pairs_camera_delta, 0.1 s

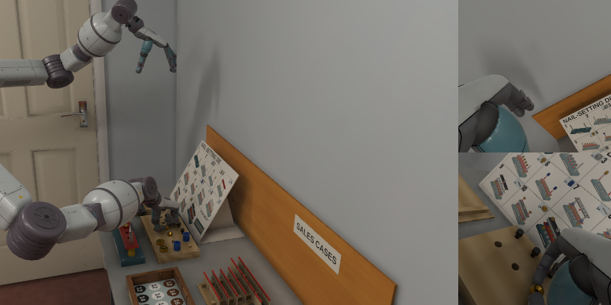R -236 293 1705, -1 93 38, 69 -27 68, 4, tips 24 40 132, 28 74 135, 9 55 80. L -293 -338 1798, -5 94 34, -89 11 -44, 119, tips 22 14 152, 30 -130 154, 6 -130 154. Base. Camera 888, 5 -94 -34

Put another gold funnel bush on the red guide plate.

R: position x=+0 y=-12 z=-4 rotation rx=+0.1 ry=+0.0 rz=+0.0 grip=-4 thumb thumb_x=+2 thumb_y=+14 thumb_z=-6 index index_x=+1 index_y=-13 index_z=-7 middle middle_x=+0 middle_y=+0 middle_z=+0 | L: position x=+0 y=-1 z=+0 | base forward=+0 left=+0 turn_left=+0.0
